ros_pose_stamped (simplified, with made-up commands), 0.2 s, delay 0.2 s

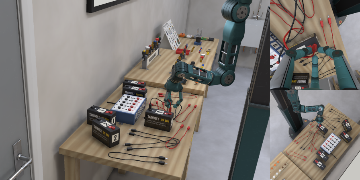R 323 83 154, 0 0 -100, -51 86 0, 22, tips 0 -19 153, 16 9 152, -17 10 152. Base. Camera 99 1633 888, 25 -89 -39, -95 -30 6
pose: {position: {x: 0.3233, y: 0.0831, z: 0.1536}, orientation: {x: -0.262, y: 0.965, z: -0.001, w: 0.001}}
gripper: {position: 0.0215}
thumb: {thumb_x: 0.0000, thumb_y: -0.0195, thumb_z: 0.1525}
index: {index_x: 0.0161, index_y: 0.0093, index_z: 0.1524}
middle: {middle_x: -0.0166, middle_y: 0.0096, middle_z: 0.1522}
base: {forward: 0.0000, left: 0.0000, turn_left: 0.000}

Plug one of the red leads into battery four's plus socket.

pose: {position: {x: 0.3247, y: 0.0839, z: 0.1533}, orientation: {x: -0.262, y: 0.965, z: -0.001, w: 0.001}}
gripper: {position: 0.0112}
thumb: {thumb_x: 0.0000, thumb_y: -0.0132, thumb_z: 0.1526}
index: {index_x: 0.0114, index_y: 0.0059, index_z: 0.1525}
middle: {middle_x: -0.0126, middle_y: 0.0076, middle_z: 0.1522}
base: {forward: 0.0001, left: 0.0000, turn_left: 0.000}
